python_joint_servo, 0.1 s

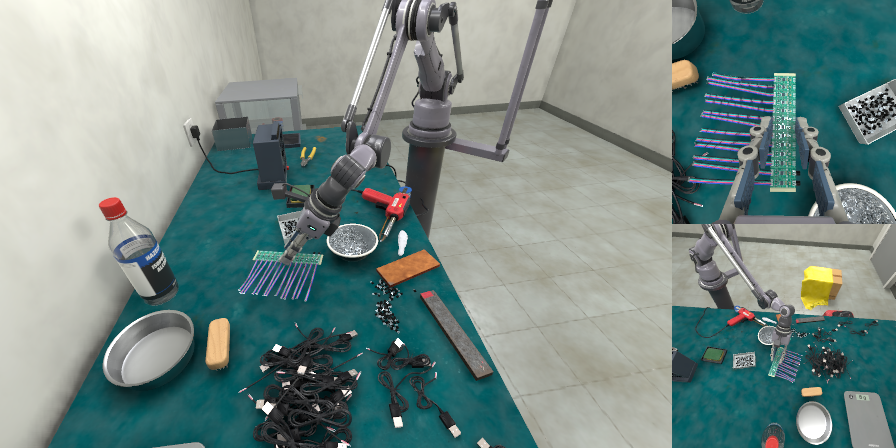R joints -10 54 134 -32 79 73, 621 -16 828, 29 -48 -83, -86 -51 0, 29. Camera 934 398 1282, -60 -52 -61, -63 77 -4
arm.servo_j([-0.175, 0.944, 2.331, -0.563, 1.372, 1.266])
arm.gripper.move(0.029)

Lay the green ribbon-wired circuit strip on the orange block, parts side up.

arm.servo_j([-0.234, 0.820, 2.380, -0.557, 1.352, 1.234])
arm.gripper.move(0.025)
